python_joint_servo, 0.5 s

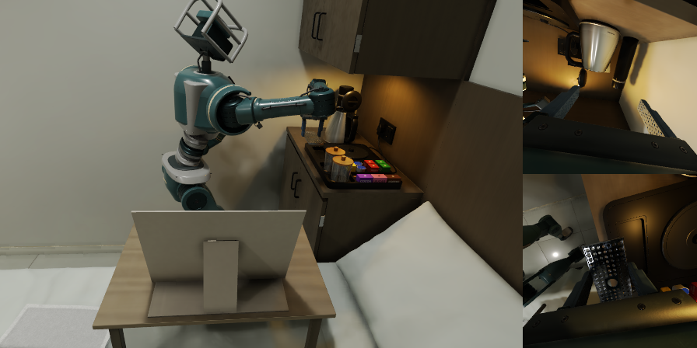R joints 107 42 -101 103 -77 88 -9, 454 -176 1023, 0 0 -100, 93 -38 0, 63. L joints 2 2 -29 137 -18 -51 14, 466 67 1067, 97 -24 -1, 24 97 0, 104. Torso joints 393. Base. Camera -419 -1254 1494, 45 77 -45, 88 -47 7
right.servo_j([1.872, 0.740, -1.762, 1.790, -1.349, 1.535, -0.160])
right.gripper.move(0.063)
left.servo_j([0.040, 0.027, -0.498, 2.390, -0.323, -0.889, 0.250])
left.gripper.move(0.104)
torso.move(0.393)
base.move(0.000, 0.000, 0.000)

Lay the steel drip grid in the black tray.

right.servo_j([1.798, 0.679, -1.784, 1.672, -1.402, 1.480, -0.218])
right.gripper.move(0.059)
